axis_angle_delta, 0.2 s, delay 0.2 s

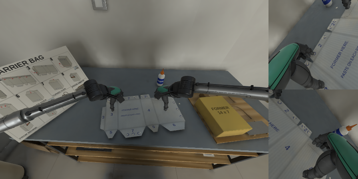R 522 -149 44, -3 -3 -100, 95 31 -4, 80, tips 14 0 124, 21 94 126, 4 95 125, -13 95 122, -28 96 107. L 526 96 37, 2 0 -100, -93 37 -2, 80, tips 15 1 125, 21 -94 125, 4 -94 125, -12 -95 121, -27 -96 107. Base. Head 0 34. Camera 169 -1 493, 71 0 -70, 0 -100 0

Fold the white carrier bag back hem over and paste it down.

right position: 2.6 7.2 0.6; rotation: -0.35 0.48 0.80 8.0; gripper: 8.0; thumb: 0.1 0.0 0.0; index: 0.0 0.0 0.0; middle: 0.0 0.0 0.0; ring: 0.0 0.0 0.0; little: 0.0 0.0 0.0
left position: -2.8 1.6 0.9; rotation: 0.01 -0.05 1.00 2.4; gripper: 8.0; thumb: 0.0 0.0 0.0; index: 0.0 0.0 0.0; middle: 0.0 -0.1 0.0; ring: 0.0 0.0 0.0; little: 0.0 0.0 0.0
base: 0.0 0.0 0.0
